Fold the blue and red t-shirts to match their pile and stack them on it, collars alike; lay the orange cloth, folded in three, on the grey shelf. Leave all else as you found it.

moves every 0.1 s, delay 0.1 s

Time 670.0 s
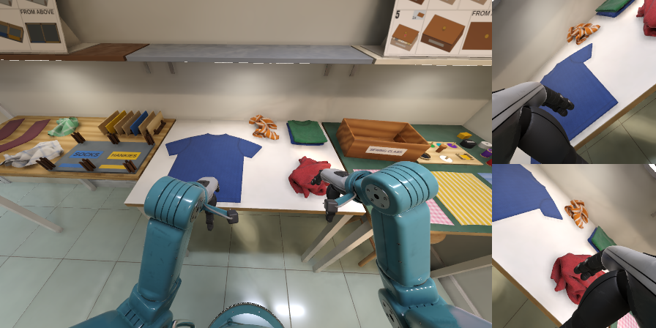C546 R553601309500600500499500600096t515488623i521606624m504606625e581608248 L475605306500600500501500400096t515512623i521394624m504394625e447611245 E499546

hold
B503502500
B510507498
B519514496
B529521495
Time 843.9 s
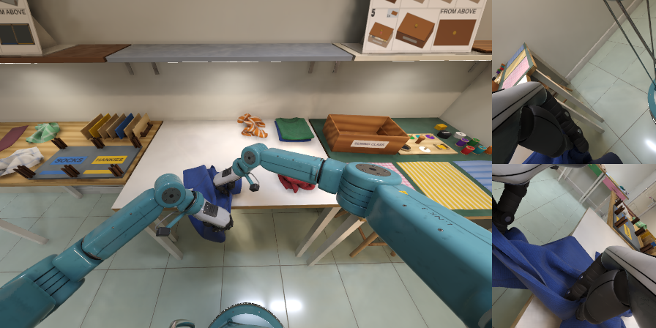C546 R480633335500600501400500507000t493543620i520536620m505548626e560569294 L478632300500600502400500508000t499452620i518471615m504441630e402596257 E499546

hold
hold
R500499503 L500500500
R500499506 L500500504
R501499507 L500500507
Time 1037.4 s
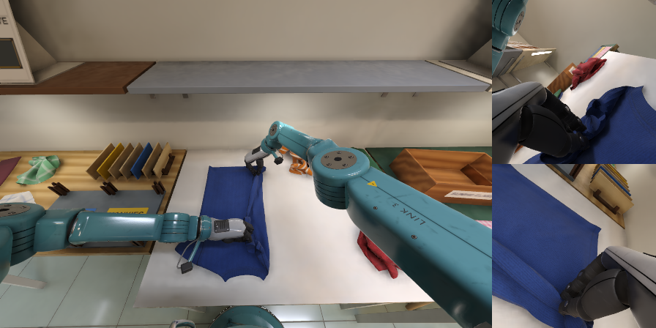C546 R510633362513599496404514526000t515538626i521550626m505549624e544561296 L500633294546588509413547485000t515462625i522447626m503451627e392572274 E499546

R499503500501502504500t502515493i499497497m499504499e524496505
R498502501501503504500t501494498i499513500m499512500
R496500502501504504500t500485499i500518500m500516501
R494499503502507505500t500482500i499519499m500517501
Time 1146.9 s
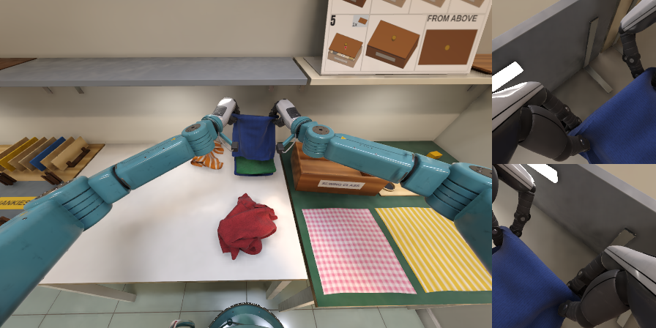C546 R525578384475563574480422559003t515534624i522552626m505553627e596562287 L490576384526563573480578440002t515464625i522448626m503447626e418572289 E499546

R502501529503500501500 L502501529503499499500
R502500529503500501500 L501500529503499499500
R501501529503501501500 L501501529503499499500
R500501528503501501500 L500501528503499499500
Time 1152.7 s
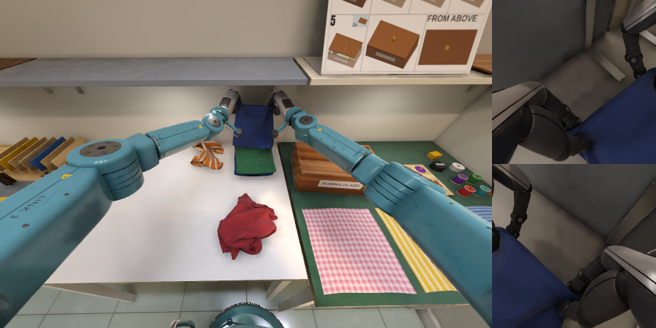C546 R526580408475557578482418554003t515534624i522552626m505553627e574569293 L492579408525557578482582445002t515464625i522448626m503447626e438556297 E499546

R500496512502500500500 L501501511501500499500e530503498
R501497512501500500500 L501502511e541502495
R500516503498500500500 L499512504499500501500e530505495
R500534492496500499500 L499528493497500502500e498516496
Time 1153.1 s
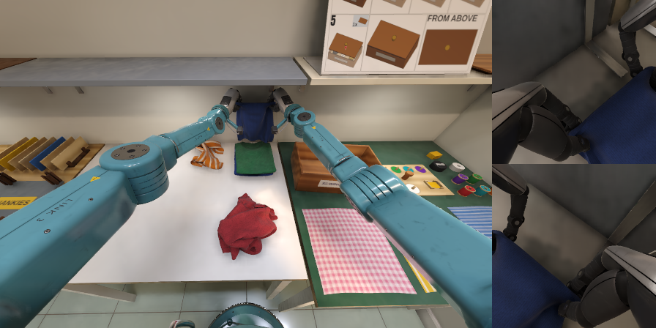C546 R526582412474558578482418555003t515534624i522552626m505553627e562572293 L492581412525557578482582446002t515464625i522448626m503447626e451557296 E499546

R501536486497501499500 L499536486496500501500e477523496
R500526484498501499500 L499528484497500500500e471523495
R500519484498500499500 L500519483498500501500e472519495
R502518484496500499500 L500515484498500501500
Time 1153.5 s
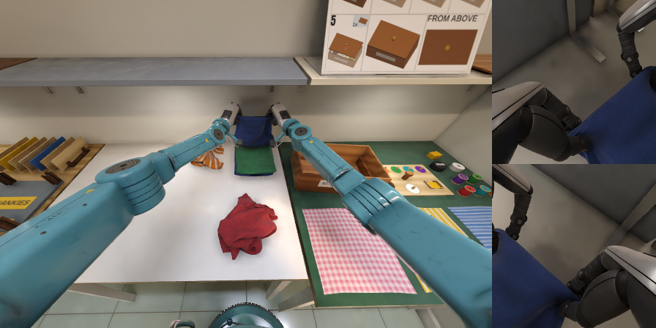C546 R526594406476561576481421558003t515534624i522552626m505553627e570577289 L492594405524562575481579441002t515464625i522448626m503447626e441567294 E499546

R500516484496500499500 L500515483497500501500
R501517481496500499500 L500517480496500501500
R500521473495499499500 L500522472495500502500
R501521471495499498500 L500521471495500502500
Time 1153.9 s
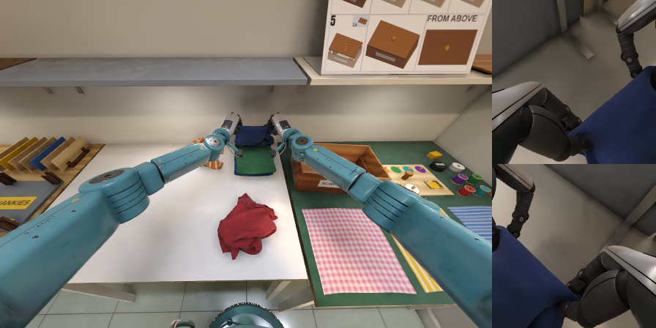C546 R526602397477566572480425563003t515534624i522552626m505553627e580577287 L492602396523566572480575437002t515464625i522448626m503447626e431571292 E499546

R501512482 L500513482
R500503495
R500501501499500500500
R500500501
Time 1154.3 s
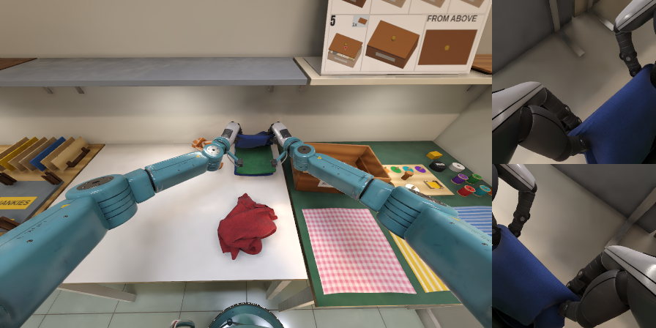C546 R526606392477568570479427565003t515534624i522552626m505553627e584578285 L492605391522568570479573435002t515464625i522448626m503447626e428573290 E499546

hold
hold
R500502496 L500502496499500500500
R500505492499500500500 L500505492498500500500
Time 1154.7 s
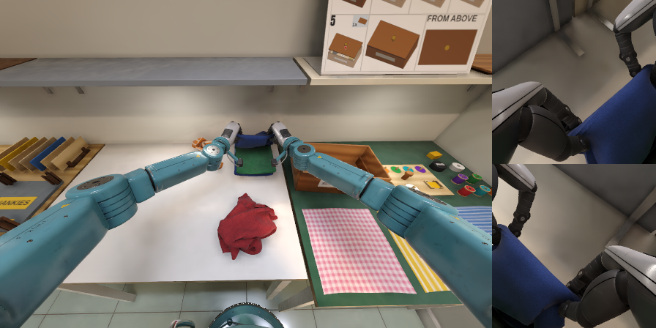C546 R526606391477568569479427565003t515534624i522552626m505553627e584578285 L492605391522568569479573435002t515464625i522448626m503447626e427573290 E499546

R501508488498500499500 L500509488498500501500
R502510486497500499500 L500510485497500501500e490500498
R501511485497500499500 L501511484497501501500e490500498
R501511485497500499500 L501511484497501501500e491501498
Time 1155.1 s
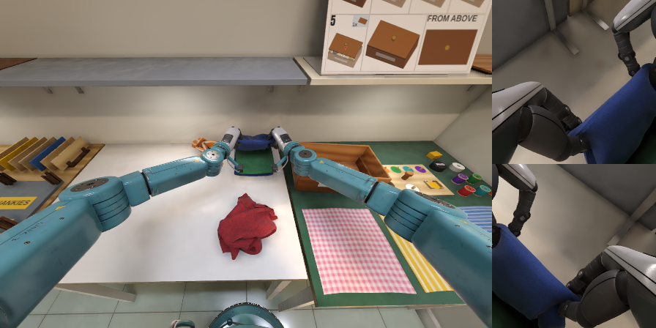C546 R526610386478571567478430568003t514534624i522552626m505553627e588578283 L492609385522571567478570432002t515464625i522448626m503447626e423573289 E499546

R501511485496500499500 L501512484496500501500
R501510485496500499500 L501511484496500501500
R501510484496499499500 L501511484497500501500
R501510485497499499500 L501511484497500501500
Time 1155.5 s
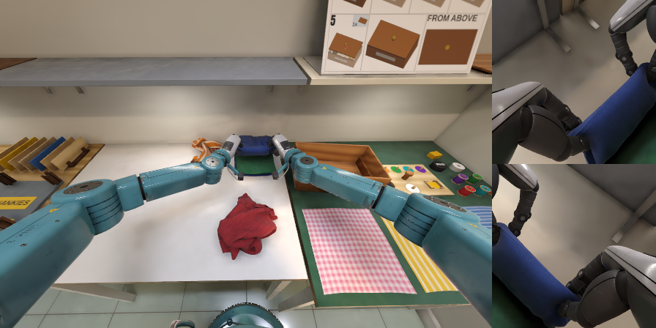C546 R527615379479575563477434571003t514534624i522552626m505553627e592578280 L492614378521575563477566429002t515464625i522448626m503448626e420575288 E499546

R501510485497500498500 L501511484496500501500
R501511485496500498500 L501511484496500501500
R501511485496500499500 L501512485496500502500
R501512486496500499500e506498498 L501512486496500502500
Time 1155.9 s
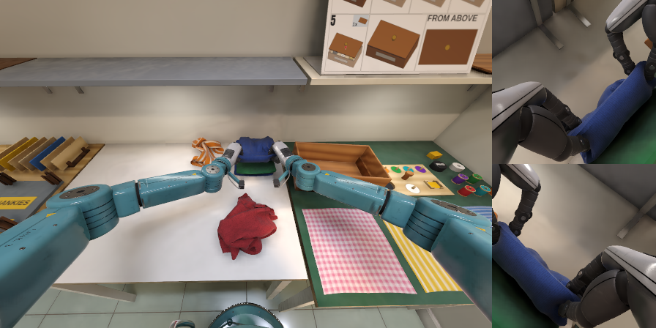C546 R527619372481578559476438575003t515534624i522552626m505553627e595579278 L493619371519579559476562425002t515464625i522448626m503448626e418576286 E499546

R501510489497500499500 L500510489497500501500
R501506493497500499500 L500507492497500500500
R500504496
L500501499
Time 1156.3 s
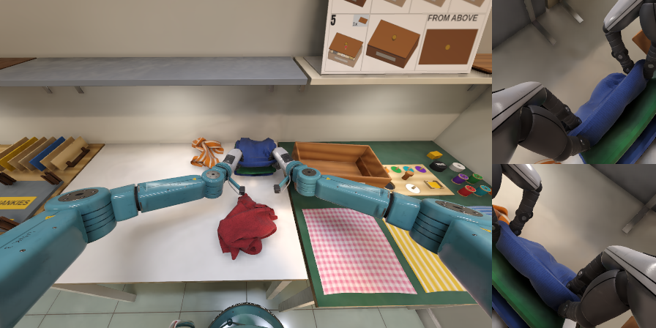C546 R527622369482581556475441577003t515534624i522552626m505553627e596578278 L493622367518581556475559423002t515464625i522448626m503448626e417577286 E499546

hold
hold
R500501498 L500500498
R500502496501500500500 L500501496501500500500e498498500
R500502495 L499502495e498499499
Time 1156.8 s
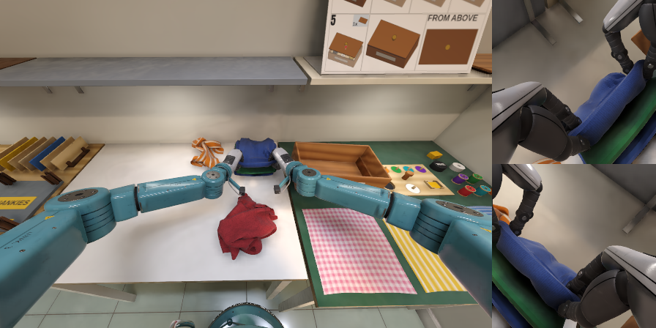C546 R527623368482581556475441577003t515534624i522552626m505553626e596579277 L493623366518581556475559423002t515464625i522448626m503448626e417577286 E499546

R500502494 L499501495501500500500
R500502495500500501500 L499502495
R500503496 L500501496
hold
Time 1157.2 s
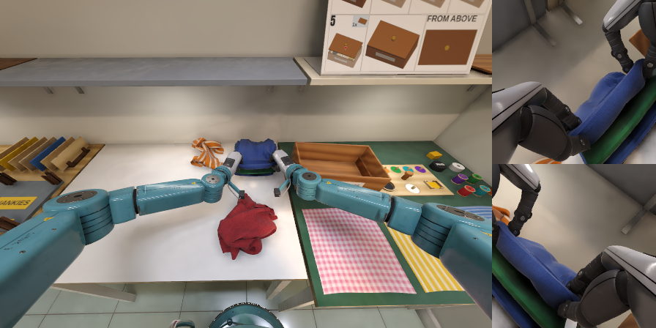C546 R527623366481580557476440576003t515534624i522552626m505553626e597580276 L493623364518580557475560424002t515464625i522448626m503448626e416578285 E499546

R500502499500500500500
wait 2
R500501499t504533486i496477489
R500501498t503523491i498486494m500494496 L500501499t502476490i498514493m501505496
R500502498t501503498i499505499m499509499 L500501498t501497497i499495499m501491499
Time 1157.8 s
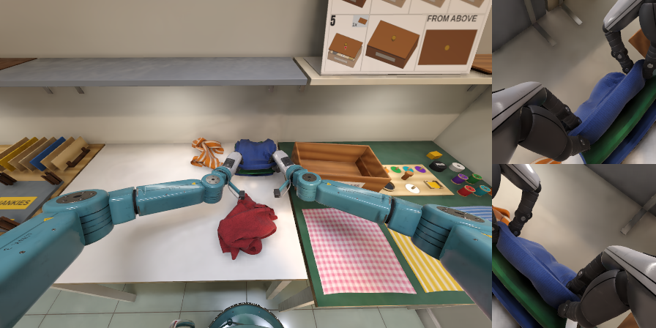C546 R527623366481580557476440576003t515534625i523552626m505553626e597580276 L493623364518580557475560424002t515464625i522448626m503447626e416578285 E499546

R500502497t500489500i499517500m500514499 L500500498t500512499i499484500m501486499
R500501497499500499500t500487500i498519500m500513499 L500500497t500515500i499482499m500487499
R500501497498500499500t500485500i498518498m500515499 L500501497499500500500t500517500i499483498m500486500
R500502496t500487500i499509499m500508500 L500502496497501500500i500492499m500492500
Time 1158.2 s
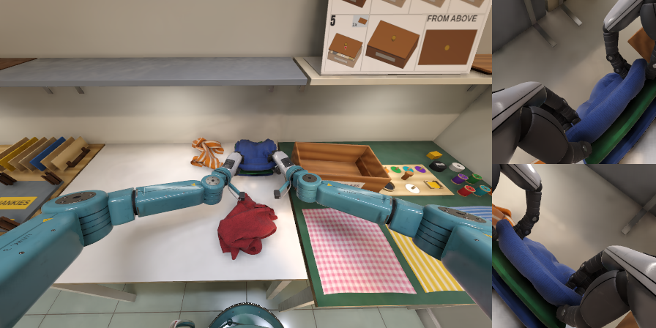C546 R527623365482581556475441577026t515528623i521571626m504568625e598580276 L493624363518580557475559423030t515476624i521430625m504432625e416578285 E499546

R500503495498499499500t500487500i500502499m500504500 L500501495497501501500t500504500i500498500m500496501
R500502494497500499500t500492501i500498501 L500501494498500501500t500499501i500502501
R500500493t500501500i500497500 L500501492498500501500
R500501491498500499500t500505500 L500502491498500501500t500498500i500501500
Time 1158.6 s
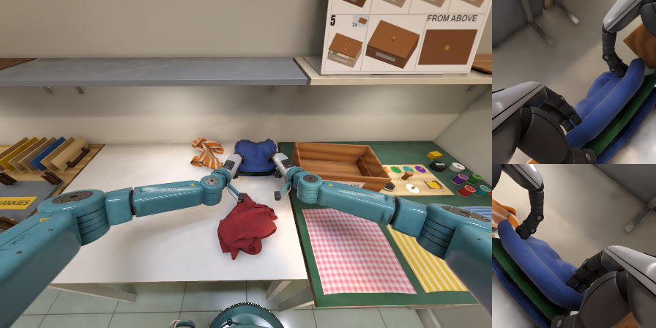C546 R527624362483583554475444579041t515517624i521572626m504572625e599579275 L493624360517583553474556421036t515479625i521428625m504428626e414577284 E499546

R500501491498500499500t500505500 L500501492498500501500
R500500491 L501500491
R500499490499500500500 L500499490
R500496488t500501500 L500496488
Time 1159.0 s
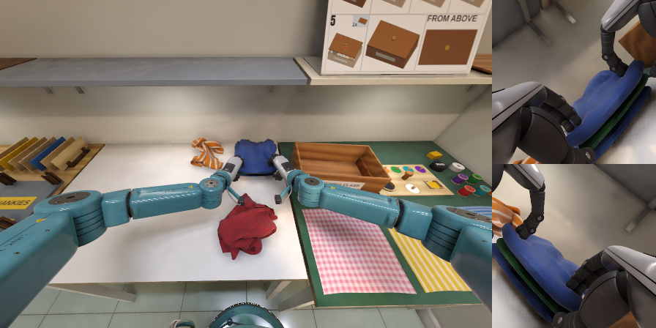C546 R527624358483584552474445580035t515521624i521571625m504572625e601579274 L493624356517584552474555420035t516478624i521428625m504428626e413578284 E499546

R500493486 L500492487e493497500
R500488484e510493497 L500488484e492494500
R500483483 L500483482
R500478481 L500479480
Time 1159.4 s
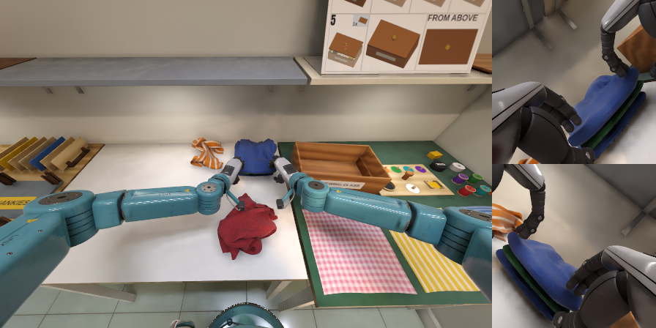C546 R527619351483584552474445580035t515522624i521571625m504572625e605576272 L492619349517584552474555420035t516478624i521428625m504428626e409576283 E499546

R500478479 L500478480
R501486487 L500486487
R500495496 L501495495
hold
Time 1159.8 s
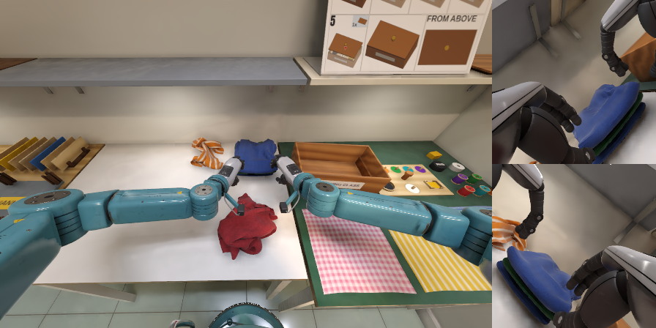C546 R527613345483584552474446580035t515522624i521571625m504572625e608574271 L492613343517584552474555420035t516478624i521428625m504428626e407575283 E499546

hold
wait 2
Lt504498501i501496501m500499500
Lt528484498i502476500m500488502
Lt548464486i503454492m500465503
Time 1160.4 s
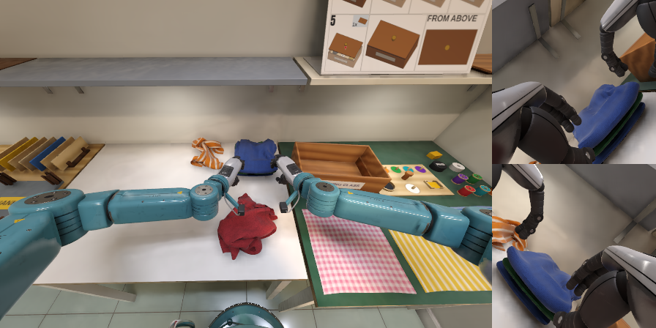C546 R527613345483584552474446580035t515522624i521571625m504572625e608574271 L493613343517584552474555420036t518477625i521426626m504428626e407574283 E499546

Lt548445468i504444480m500437490
Lt522437456i504452473m500438481
Lt496448461m500454475
Lt487469476
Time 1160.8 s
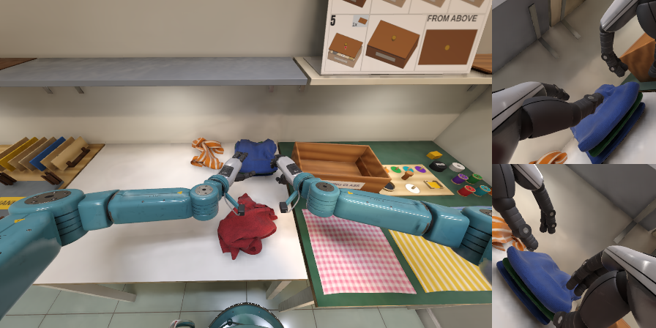C546 R527613345483584552474446580035t515522624i521571625m504572625e608574271 L493613343517584552474555420039t571418590i526365606m504362616e407574283 E499546

Lt489487491i501495494m500491491
Lt492496499m500496495
Rt504502501i500505501 Lt496498500
Rt527515498i502524500m500513503
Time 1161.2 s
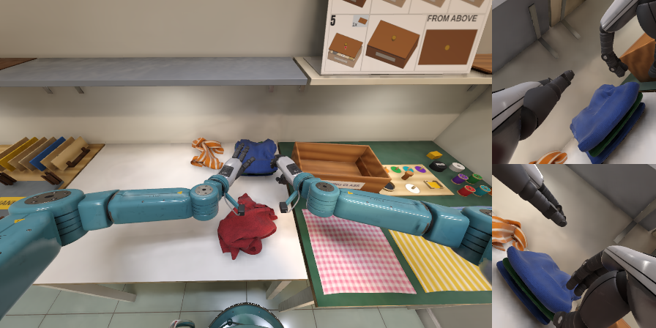C546 R527613345483584552474446580035t515522624i521571625m504572625e608574271 L493613343517584552474555420030t558397575i527357597m504348603e407574283 E499546

Rt547535486i503546492m499539502 Lt497499500
Rt548554469i505556480m500559493 Lt499500500
Rt524563457i504548474m500562479 Lt501500500
Rt498552461m501540480 Lt501500500
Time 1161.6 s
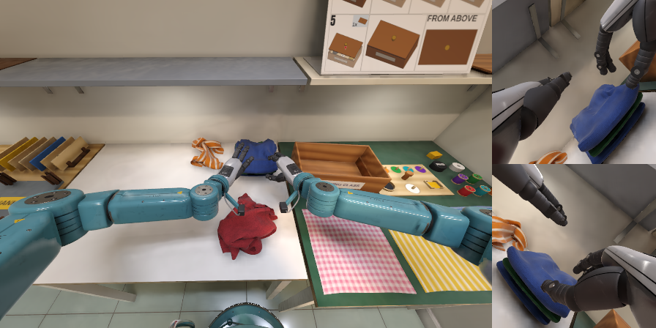C546 R527613345483584552474446580045t567561607i525622615m504619625e608574271 L493613343517584552474555420029t554396575i527357596m504347602e407574283 E499546

Rt486532476
Rt487514491i501505494m500510491
Rt493505498m500507493
R499500503 L501500503t501500500
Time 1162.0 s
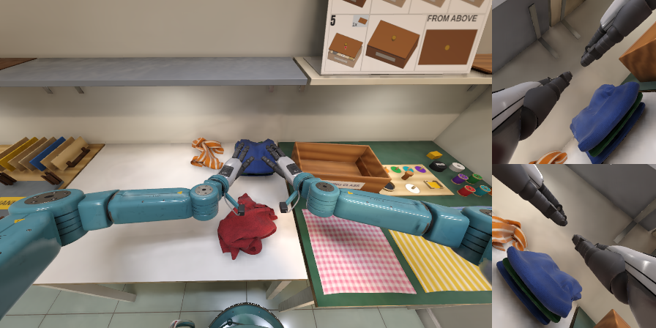C546 R527613345483584552474446580028t558603575i527642599m504650606e608574271 L493613343517584552474555420029t556396575i527357596m504347601e407574283 E499546

R498501508t498501500i500501499 L502500508499499500500
R496501514499501500500 L504501513499498500500
R495502520499502500500t501500499 L505502518499498500500e512497508
R495503523499502500500t499500500 L505503520499498500500t498499500e513496509
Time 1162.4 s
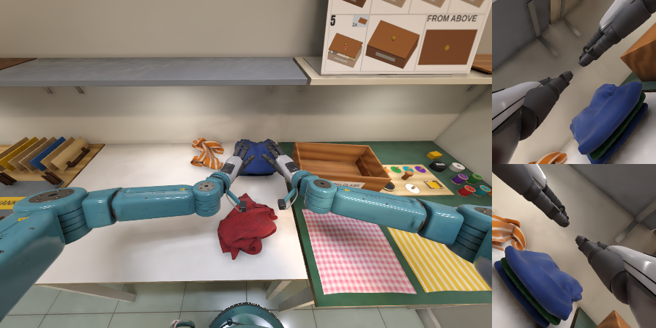C546 R526613350484584551475446581030t556604575i527643597m504653602e604574274 L494614347516584551475554419030t557397575i527357596m504347601e410574285 E499546

R495504524499502499500t501500500e486497514 L506504521499498500500e514498507
R496505523499502499500t499500500 L505505521499498500500e514499506
R496506523499502500500 L504506520499498500500t500500499
R496507523499501500500 L504507520499498500500t501500500
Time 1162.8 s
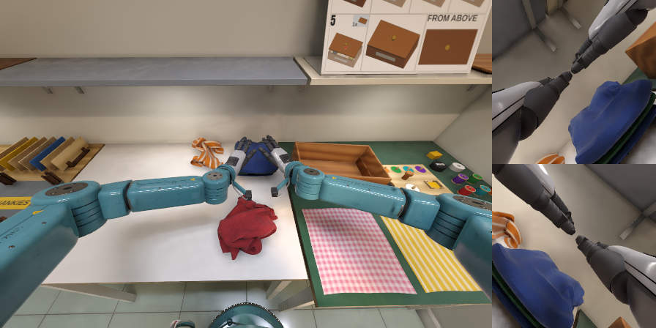C546 R524616360486585550477448582030t556604574i527643597m504653602e598574279 L496615357514585550477552418029t555396575i527357596m504347601e416573288 E499546

R497507523499501500500 L504507520499499500500
R497508522499501500500 L503508520499499500500t500500501
R498508522499501499500 L502508519499499500500t499500500
R498508523499501499500t499501500 L501509518498499501500
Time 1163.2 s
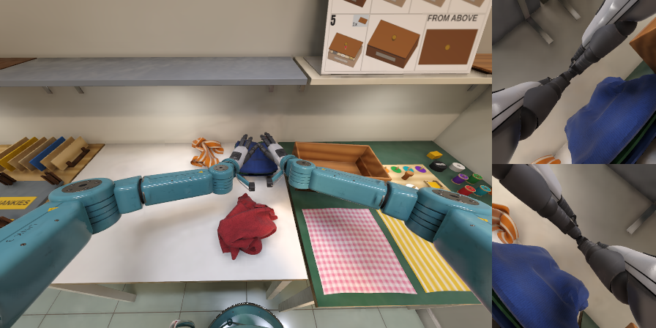C546 R523619369487586549478450584029t555604574i527643597m504653602e591574283 L497619365513586549479551416030t556396575i527357596m504347601e423574289 E499546

R499509523499501500500t502500500 L501509518498499501500t500500499
R500510522498501500500t500501500e482497510 L501510518499499500500t501500500e516498504
R500511521t501500500e481497510 L500511517499499500500t498499500
R500513519499501499500t501500500 L500513516499499500500
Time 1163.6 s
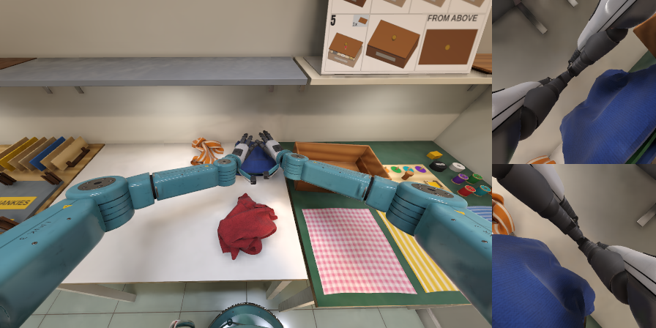C546 R523623379488588547479452585029t556604574i527643597m504653602e583574288 L498623373511588547480548415030t556396574i527357596m504347601e429573291 E499546

R501517516t499500500 L500516514t500501500
R501519513499501500500 L500519510t501500500
R500522508t497501500 L500522506500500500500
R500523504t499500500 L500524503
